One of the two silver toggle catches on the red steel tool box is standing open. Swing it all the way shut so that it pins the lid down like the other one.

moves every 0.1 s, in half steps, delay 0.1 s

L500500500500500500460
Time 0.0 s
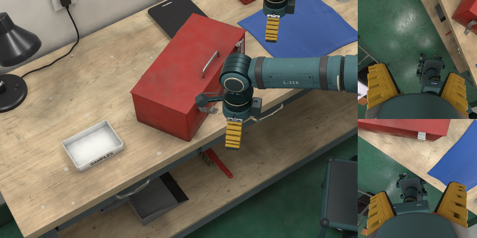C551 R550812587500600500522500598087e628733600 L517792477500600500522500598087e599735458

L498510513502502506460
L499526534505506513460
L499542558508508523500
L498554573512510528460
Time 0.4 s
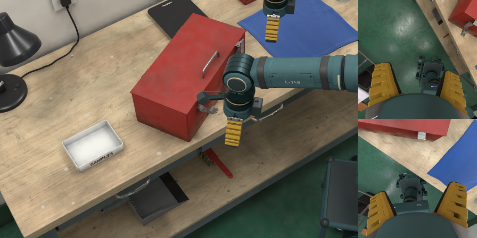C551 R550812587500600500522500598087e628733600 L517796482494600502525499597069e600735458

L499560581513512531460
L499560581512512534460
L497560582512512534460
L497562582514512533465
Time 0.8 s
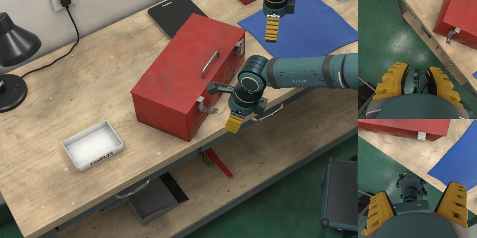C551 R550812587500600500522500598087e628733600 L516808498472595512533498594023e602733459

L497562582514512533500
L497562582512512534500
L501550568512512528500
L500530542508508516500
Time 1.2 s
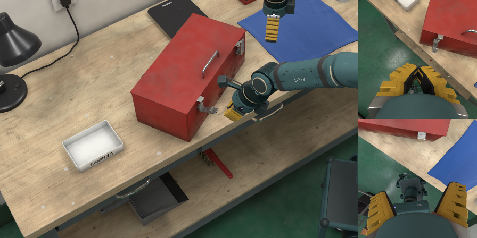C551 R550812587500600500522500598087e628733600 L516821515453585523541498591000e599734463

L500514519505504509500
L500510513502502506500
L498510513502502506500
L499512515502502506500
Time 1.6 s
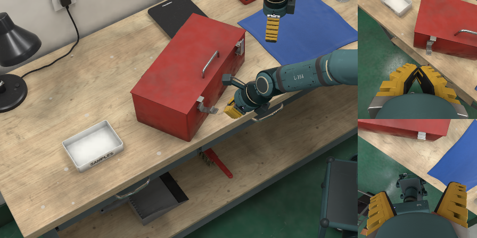C551 R550812587500600500522500598087e628733601 L516825520448581527544498590000e596734467

L499512515502502506500
L499510515503502508500
L501512515502502506500
L504520518503502501500
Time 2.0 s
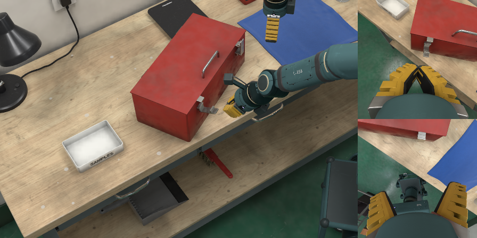C551 R550812587500600500522500598087e628733600 L516827523445578529546499589000e596733473

L502520516503502501500
L499512515503502508500
L499510526503504514500
L496514536505504520500
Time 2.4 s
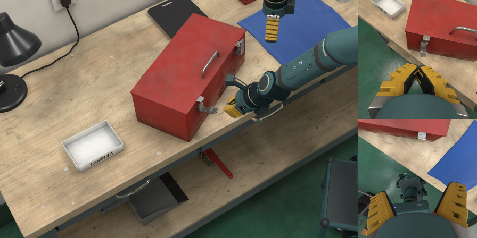C551 R550812587500600500522500598087e628733600 L516831526444576532547498588000e597732488

L495514527504504516500
hold
hold
hold
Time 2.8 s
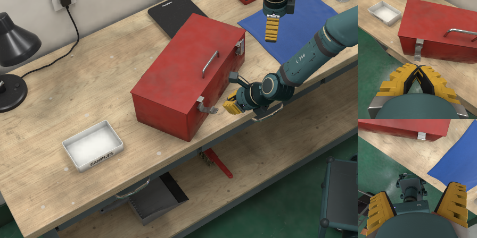C551 R550812587500600500522500598087e628733600 L516833530438571535550500587000e601735509

hold
hold
L491532505
L485566512
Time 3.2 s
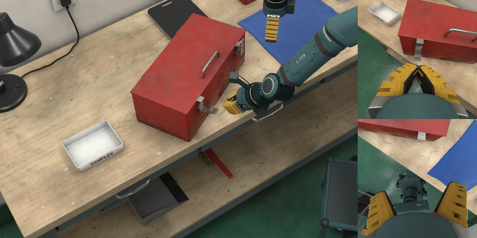C551 R550812587500600500522500598087e628733600 L515833531438571535550500587000e601735509

L480584516
L481580511
L480564509e461556557
L479548512
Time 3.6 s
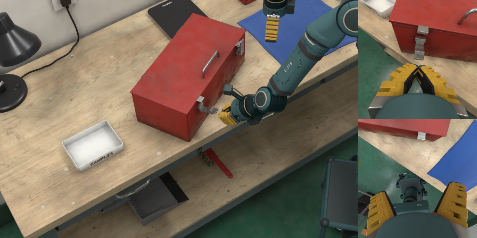C551 R550812587500600500522500598087e628733600 L511850533439571535550500587000e592746523

L476526515
L477506513
L484476508
L491456505
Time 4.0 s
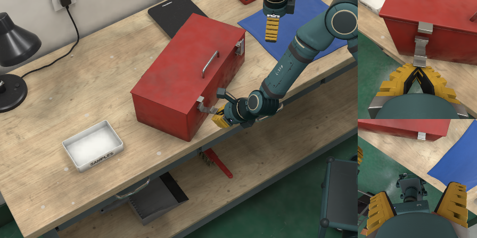C551 R550812587500600500522500598087e628733600 L507854536439571535550500587000e587752528

L489448506
L486454509
L481464511
L477470513e499490479
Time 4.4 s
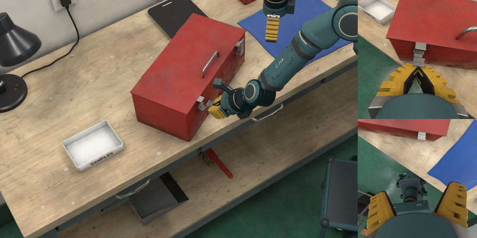C551 R550812587500600500522500598087e628733601 L504844538439571535550500587000e589746521

L479480512
L483488511
L486494507
L491496505
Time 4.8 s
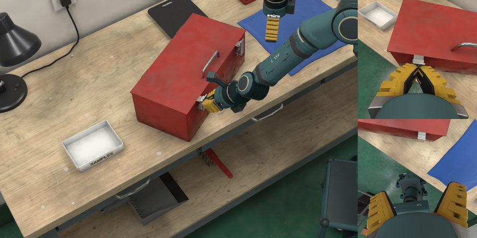C551 R550812587500600500522500598087e628733600 L500841540439571535550500587000e587745516

L495498504
hold
hold
L514492493
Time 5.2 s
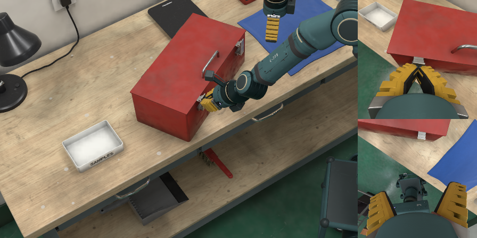C551 R550812587500600500522500598087e628733600 L499840540439571535549500587000e587745516

L532480482500500500540
L551462471500500500540
L562448465500500500540
L564438464500500500540
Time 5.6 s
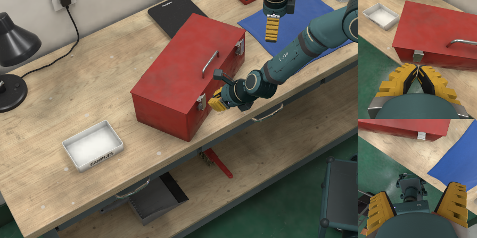C551 R550812587500600500522500598087e628733600 L507835536438571535549500587012e592740512

L557436469500500500540
L543448476500500500540
L526464484499500498540
L513482493499500498533
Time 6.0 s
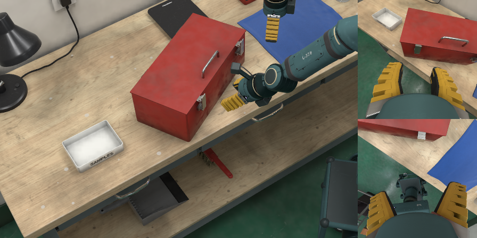C551 R551812587500600500522500598087e628733601 L517823530438570535549500587066e605730496

hold
hold
hold
hold
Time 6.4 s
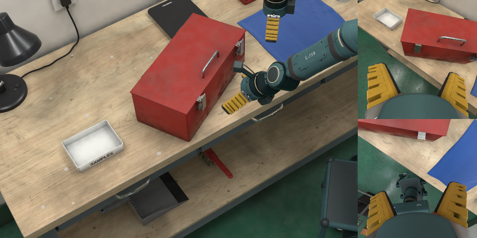C551 R550812587500600500522500598087e628733600 L518821530439571535549500587087e606729491

hold
hold
hold
hold
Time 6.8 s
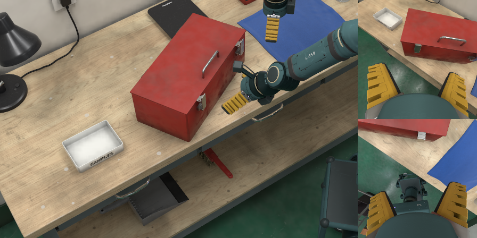C551 R550812587500600500522500598087e628733600 L518821530439571535549500587087e606729491

hold
hold
